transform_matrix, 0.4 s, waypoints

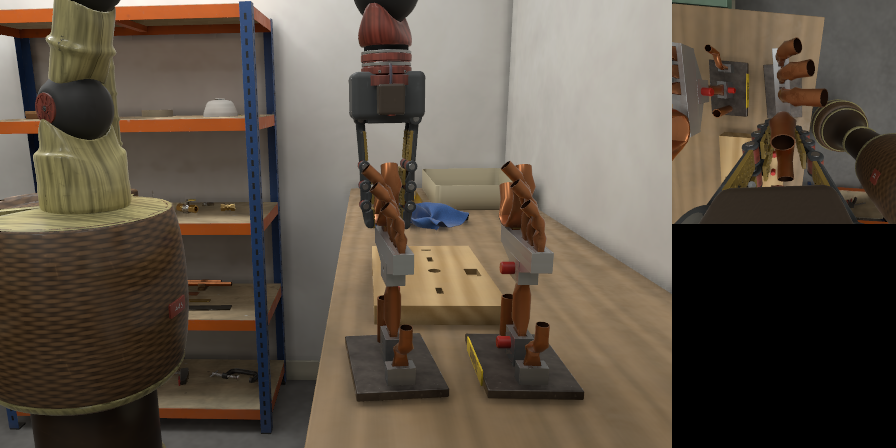R 622 -202 200, 0 -1 -100, -97 -25 0, 31. Camera 691 -920 345, -18 96 -22, 98 18 -2
matrix: 0.249 -0.968 0.005 0.622 -0.968 -0.249 -0.008 -0.202 0.009 -0.003 -1.000 0.200; gripper: 0.031

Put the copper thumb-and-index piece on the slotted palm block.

matrix: 0.259 -0.966 0.014 0.622 -0.966 -0.259 0.000 -0.202 0.003 -0.013 -1.000 0.194; gripper: 0.001
